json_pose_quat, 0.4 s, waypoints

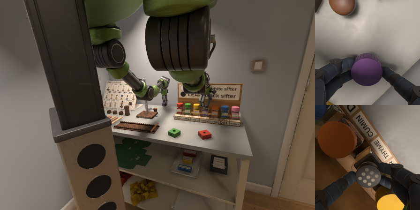R 735 152 117, 0 0 -100, -100 5 0, 33, tips 0 -25 145, 12 25 146, -12 24 147. L 681 569 57, 0 0 -100, 49 87 0, 40, tips 0 29 145, 12 -29 147, -12 -28 147. Base. Camera -159 -452 478, 57 76 -31, 79 -61 -6
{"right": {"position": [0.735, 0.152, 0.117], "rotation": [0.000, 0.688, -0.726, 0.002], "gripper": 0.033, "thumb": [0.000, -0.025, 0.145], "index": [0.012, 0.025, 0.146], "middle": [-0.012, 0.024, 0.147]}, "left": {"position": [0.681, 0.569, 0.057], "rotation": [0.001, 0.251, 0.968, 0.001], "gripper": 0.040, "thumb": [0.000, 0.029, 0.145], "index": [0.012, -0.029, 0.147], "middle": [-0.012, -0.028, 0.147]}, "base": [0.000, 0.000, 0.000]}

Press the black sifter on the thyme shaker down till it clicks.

{"right": {"position": [0.735, 0.152, 0.129], "gripper": 0.018, "thumb": [0.000, -0.020, 0.144], "index": [0.012, 0.020, 0.146], "middle": [-0.012, 0.020, 0.145]}, "left": {"gripper": 0.025, "thumb": [0.000, 0.023, 0.144], "index": [0.012, -0.024, 0.146], "middle": [-0.012, -0.023, 0.146]}}
